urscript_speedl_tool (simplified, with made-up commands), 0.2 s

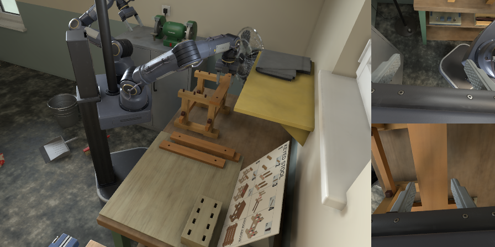R 242 661 1186, 0 100 -1, 93 0 -37, 60. L -291 553 1674, 55 79 -26, -43 0 -90, 110. Base. Camera 928, 3 62 78, 100 -5 0

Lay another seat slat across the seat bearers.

right: speedl(in_tool([0.000, -0.005, -0.042, 0.00, 0.00, 0.00]), a=5)
right: rq_move(117)
left: speedl(in_tool([0.000, 0.000, 0.000, 0.00, 0.00, 0.00]), a=5)
left: rq_move(1)
set_base([0.000, 0.000, 0.00])
